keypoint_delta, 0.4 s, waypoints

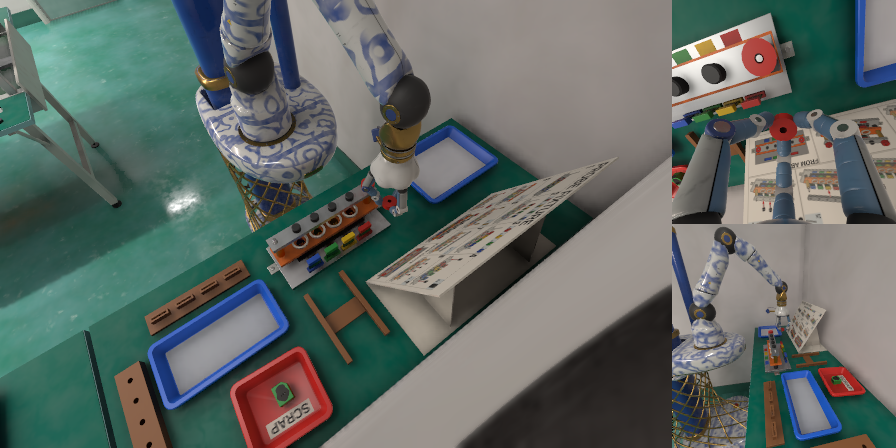R 88 550 397, 1 100 0, 98 -1 -20, 25, tips 0 -21 146, 18 11 146, -17 10 146. Base. Camera 678, -5 85 53, 100 5 0

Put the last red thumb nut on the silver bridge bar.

R405488469514500479481501523t500509496i488493494m511493494
